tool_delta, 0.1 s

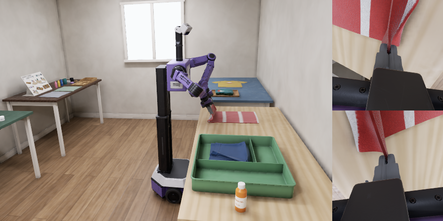R 366 733 2244, 42 91 -8, 89 -43 -17, 3. L 421 733 2541, 42 90 -8, -89 43 17, 4. Base. Camera 831, -1 30 95, 100 4 0

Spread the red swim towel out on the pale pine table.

R500492504500500500497 L500506504500500500496 B500500500
